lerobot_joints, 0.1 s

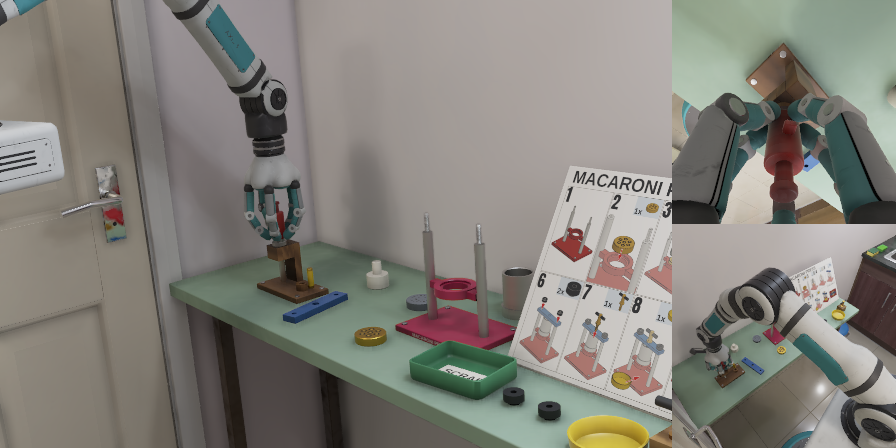R joints -2 59 83 0 38 110, 663 20 115, 0 0 -100, -31 -95 0, 21, tips 0 -19 147, 18 -5 147, 10 16 147, -11 15 146, -18 -6 146. Torso joints 869. Camera -460 -1169 542, 71 66 -25, 66 -75 -9
{"j1.pos": -1.9, "j2.pos": 59.0, "j3.pos": 83.2, "j4.pos": -0.2, "j5.pos": 37.7, "j6.pos": 110.2, "grip.pos": 14, "thumb_x.pos": 0.0, "thumb_y.pos": -18.8, "thumb_z.pos": 146.7, "index_x.pos": 18.2, "index_y.pos": -5.5, "index_z.pos": 147.1, "middle_x.pos": 10.1, "middle_y.pos": 15.6, "middle_z.pos": 146.9, "ring_x.pos": -11.2, "ring_y.pos": 15.0, "ring_z.pos": 146.1, "little_x.pos": -18.3, "little_y.pos": -6.1, "little_z.pos": 146.4, "t1.pos": 868.8}

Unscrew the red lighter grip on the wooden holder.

{"j1.pos": -1.9, "j2.pos": 58.8, "j3.pos": 83.5, "j4.pos": -0.4, "j5.pos": 37.5, "j6.pos": 83.4, "grip.pos": 4, "thumb_x.pos": 0.0, "thumb_y.pos": -4.4, "thumb_z.pos": 138.8, "index_x.pos": -2.3, "index_y.pos": -0.4, "index_z.pos": 134.6, "middle_x.pos": -0.5, "middle_y.pos": -3.2, "middle_z.pos": 134.5, "ring_x.pos": 0.2, "ring_y.pos": 0.5, "ring_z.pos": 135.1, "little_x.pos": 0.2, "little_y.pos": 0.8, "little_z.pos": 134.9, "t1.pos": 868.9}
